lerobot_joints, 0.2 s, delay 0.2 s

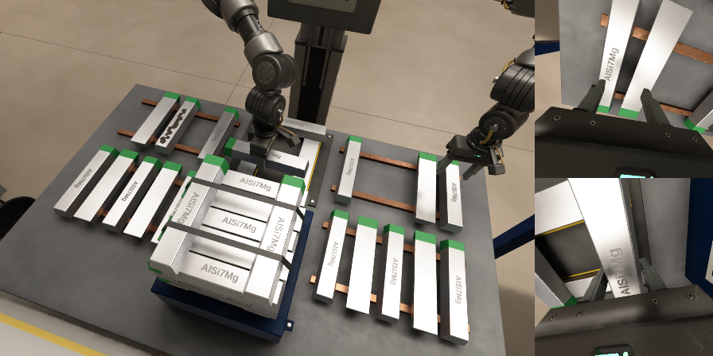R joints 98 -8 -126 57 -61 27 -108, 617 -33 94, -1 0 -100, 100 -5 -1, 54. L joints 108 55 -128 90 -67 10 -53, 514 488 108, 0 0 -100, 5 -100 0, 62. Torso joints 787. Base. Camera 1132 115 788, -54 -15 -83, -29 96 2
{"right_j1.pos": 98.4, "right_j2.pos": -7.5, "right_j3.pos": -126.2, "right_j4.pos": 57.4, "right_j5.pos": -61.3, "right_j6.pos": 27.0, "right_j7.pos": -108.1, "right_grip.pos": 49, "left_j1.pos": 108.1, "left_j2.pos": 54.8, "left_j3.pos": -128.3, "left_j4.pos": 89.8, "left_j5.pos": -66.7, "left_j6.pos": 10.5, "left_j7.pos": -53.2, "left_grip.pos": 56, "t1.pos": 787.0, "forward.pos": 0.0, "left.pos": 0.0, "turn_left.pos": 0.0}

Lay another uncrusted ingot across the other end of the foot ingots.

{"right_j1.pos": 96.9, "right_j2.pos": -13.7, "right_j3.pos": -129.5, "right_j4.pos": 49.0, "right_j5.pos": -60.9, "right_j6.pos": 31.2, "right_j7.pos": -110.9, "right_grip.pos": 40, "left_j1.pos": 105.7, "left_j2.pos": 56.3, "left_j3.pos": -125.2, "left_j4.pos": 83.6, "left_j5.pos": -69.3, "left_j6.pos": 10.8, "left_j7.pos": -63.1, "left_grip.pos": 56, "t1.pos": 788.8, "forward.pos": 0.0, "left.pos": 0.0, "turn_left.pos": 0.0}
